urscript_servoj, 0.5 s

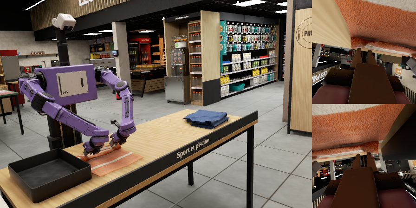R joints 76 11 62 51 -7 -122 77, 416 -106 854, -78 2 -62, -2 -100 0, 20. L joints 74 1 59 41 -2 -126 78, 419 63 854, -78 2 -62, -2 -100 0, 20. Torso joints 831. Base. Camera 1599 -706 1361, -70 68 -20, 71 71 -7
servoj([1.3213, 0.1895, 1.0755, 0.8952, -0.1231, -2.1272, 1.3395]) # right
rq_move(201) # right
servoj([1.2973, 0.0132, 1.0371, 0.7137, -0.0338, -2.1967, 1.3591]) # left
rq_move(201) # left
set_torso([0.831])
set_base([0.000, 0.000, 0.0000])

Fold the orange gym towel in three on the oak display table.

servoj([1.3198, 0.1619, 1.0702, 0.8346, -0.0817, -2.1763, 1.3482]) # right
rq_move(137) # right
servoj([1.2829, -0.0270, 1.0340, 0.6191, 0.0206, -2.2741, 1.3727]) # left
rq_move(137) # left
set_base([0.000, 0.000, 0.0003])
